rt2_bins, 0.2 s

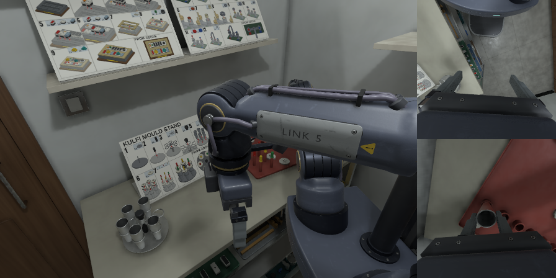R -139 -797 94, 0 0 -100, 56 83 0, 42. L 376 24 376, 0 0 -100, 0 100 0, 110. Base. Camera 424 317 727, -5 -86 -51, -99 11 -9

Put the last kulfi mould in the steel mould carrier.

0 128 129 143 128 128 128 179 128 128 128 128 128 128 0 128 128 128
